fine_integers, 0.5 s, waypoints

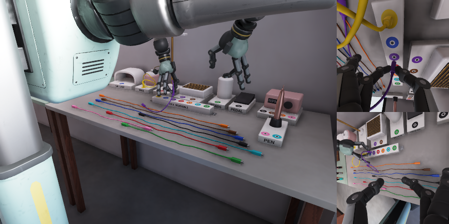R 481 -268 1023, 31 46 -83, 1 -88 -48, 39, tips 0 -29 145, 23 103 129, 0 28 147, -23 102 129. L 630 21 862, -11 -36 -92, 98 -18 -5, 4, tips 0 12 144, 23 -77 145, 0 -10 146, -23 -78 145. Base. Camera -255 -529 1180, 77 50 -39, 54 -84 -1
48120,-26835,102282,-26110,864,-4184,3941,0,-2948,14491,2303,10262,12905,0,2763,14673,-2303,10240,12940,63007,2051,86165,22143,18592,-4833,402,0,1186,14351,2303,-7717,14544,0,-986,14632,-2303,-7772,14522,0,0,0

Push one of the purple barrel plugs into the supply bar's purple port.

48150,-26893,102240,-26102,870,-4171,3911,0,-2897,14479,2303,10268,12899,0,2737,14666,-2303,10184,12955,63149,1842,84960,22665,18737,-5830,0,0,-2520,11750,2303,-7707,14551,0,4309,9335,-2303,-7736,14538,12,-3,1
